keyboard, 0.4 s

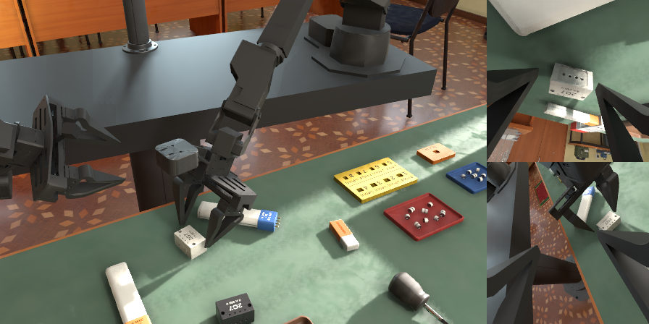R -190 361 535, 72 56 42, 26 34 -90, 66. L -79 486 527, -37 88 -31, 66 1 -76, 66. Camera 514, 0 56 83, 100 1 0

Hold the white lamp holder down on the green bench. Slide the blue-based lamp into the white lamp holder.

R> d42 f22 s23 k11 q11 j3 L> d35 r50 w17 e15 l13 x1
